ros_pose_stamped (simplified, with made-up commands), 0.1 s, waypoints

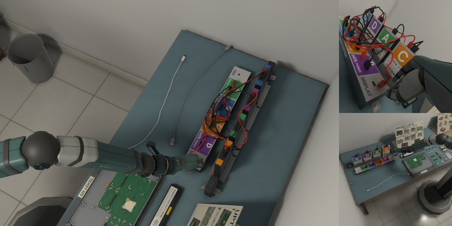R 551 -568 70, 25 -18 -95, 53 -80 29, 11, tips 15 28 124, 15 65 126, 6 44 74. Base. Camera 151 -799 1431, 36 27 -89, 48 -87 -7
pose: {position: {x: 0.5514, y: -0.5683, z: 0.0698}, orientation: {x: 0.944, y: 0.291, z: 0.093, w: 0.126}}
gripper: {position: 0.0115}
thumb: {thumb_x: 0.0149, thumb_y: 0.0280, thumb_z: 0.1243}
index: {index_x: 0.0152, index_y: 0.0652, index_z: 0.1256}
middle: {middle_x: 0.0063, middle_y: 0.0436, middle_z: 0.0741}
base: {forward: 0.0000, left: 0.0000, turn_left: 0.000}

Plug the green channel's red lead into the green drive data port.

pose: {position: {x: 0.5652, y: -0.5571, z: 0.0609}, orientation: {x: 0.937, y: 0.315, z: 0.083, w: 0.125}}
gripper: {position: 0.0117}
thumb: {thumb_x: 0.0146, thumb_y: 0.0273, thumb_z: 0.1240}
index: {index_x: 0.0149, index_y: 0.0657, index_z: 0.1257}
middle: {middle_x: 0.0062, middle_y: 0.0435, middle_z: 0.0741}
base: {forward: -0.0009, left: 0.0000, turn_left: 0.001}
